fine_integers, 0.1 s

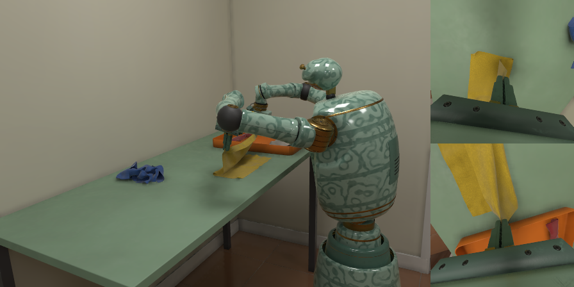R 536 -146 125, 21 -1 -98, 98 2 20, 2. L 525 170 126, 20 0 -98, 98 1 20, 2. Base. Camera -299 1547 548, 52 -82 -24, -85 -53 -5
53565,-14597,12534,20815,21294,2013,192,52454,16994,12633,21064,21279,2168,186,0,0,0

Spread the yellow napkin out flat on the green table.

53758,-14547,13192,20725,21197,2149,20,52715,17052,13291,20972,21183,2306,0,-3,0,-2
